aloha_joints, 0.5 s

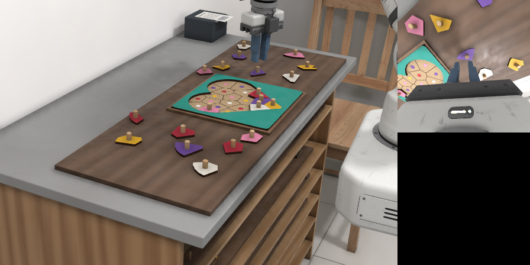R joints 42 44 92 0 44 -13, 497 -396 66, 0 0 -100, -48 -87 0, 20. Torso joints 442. Camera 41 1165 617, 33 -84 -44, -92 -39 4
[0.737, 0.760, 1.604, 0.004, 0.776, -0.234, 0.18, 0.442]

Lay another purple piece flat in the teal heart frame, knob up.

[0.747, 0.787, 1.562, 0.001, 0.786, -0.242, 0.18, 0.442]
